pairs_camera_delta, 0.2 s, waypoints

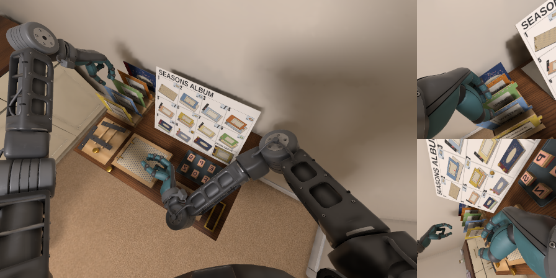R -216 77 566, -84 -54 -4, 23 -41 88, 22, tips 15 29 125, 24 65 125, 6 65 125, -10 40 66. L -399 -235 626, -7 47 88, -47 76 -44, 22, tips 15 -28 125, 23 -65 125, 6 -65 125, -10 -40 66. Base. Head -8 69. Camera 700, 0 -36 -93

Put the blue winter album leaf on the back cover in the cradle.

R: position x=+0 y=+8 z=+21 grip=+1 thumb thumb_x=+0 thumb_y=+0 thumb_z=+0 index index_x=+0 index_y=+0 index_z=+0 middle middle_x=+0 middle_y=+0 middle_z=+0 ring ring_x=+0 ring_y=+0 ring_z=+0 | L: position x=+0 y=+8 z=+21 rotation rx=-0.4 ry=-0.3 rz=+0.2 grip=+1 thumb thumb_x=+0 thumb_y=+0 thumb_z=+0 index index_x=+0 index_y=+0 index_z=+0 middle middle_x=+0 middle_y=+0 middle_z=+0 ring ring_x=+0 ring_y=+0 ring_z=+0 | base forward=+0 left=+0 turn_left=+0.0
